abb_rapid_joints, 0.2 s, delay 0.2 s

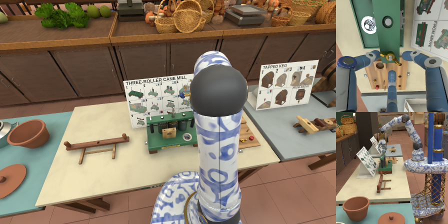R joints -27 20 -41 103 14 62 9, 486 -52 197, 1 -1 -100, 88 -47 1, 47, tips 0 -33 147, 26 16 146, -26 16 146. Torso joints 459. Base. Head -5 48. Camera 19 144 722, 67 -6 -74, -9 -100 0
MoveAbsJ [-27.1,19.9,-41.4,103.1,14.5,62.1,8.9], vmax, fine, tool0;
g_MoveTo 46.7;
Set_thumb [0.0,-33.2,146.8];
Set_index [26.2,15.6,146.1];
Set_middle [-26.1,15.5,146.2];
Set_torso [458.9];
Set_base [0.0,0.0,0.0];
Set_head [-5.1,48.0];

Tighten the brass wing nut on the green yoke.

MoveAbsJ [-27.3,19.5,-41.5,103.6,14.3,61.9,9.0], vmax, fine, tool0;
g_MoveTo 43.0;
Set_thumb [0.0,-28.7,146.0];
Set_index [25.2,14.6,146.1];
Set_middle [-25.1,14.5,146.2];
Set_base [0.0,0.1,0.0];
